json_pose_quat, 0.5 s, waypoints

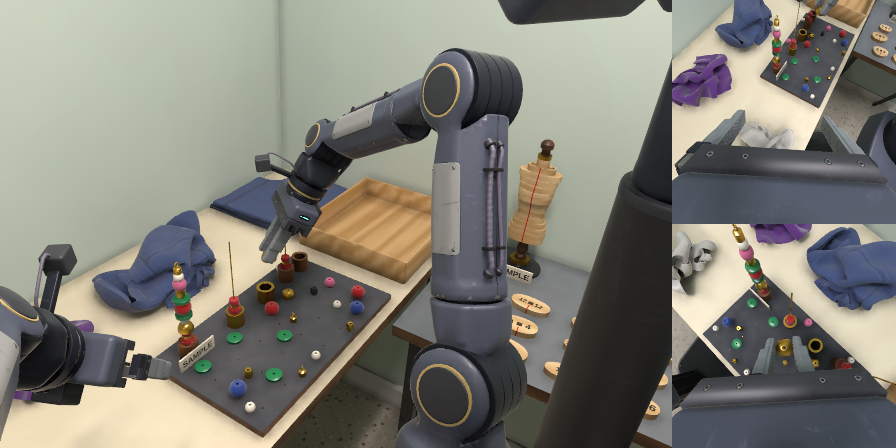R 453 -405 960, 38 32 -87, 64 -77 0, 25. L 442 -31 1028, 18 -63 -76, -96 -27 0, 110. Camera 35 284 1489, 33 -80 -51, -91 -40 3
{"right": {"position": [0.453, -0.405, 0.960], "rotation": [0.088, -0.908, -0.329, -0.243], "gripper": 0.025}, "left": {"position": [0.442, -0.031, 1.028], "rotation": [0.211, 0.748, -0.565, 0.278], "gripper": 0.110}}

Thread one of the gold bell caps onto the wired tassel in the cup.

{"right": {"position": [0.500, -0.385, 1.005], "rotation": [0.088, -0.908, -0.329, -0.245], "gripper": 0.020}}
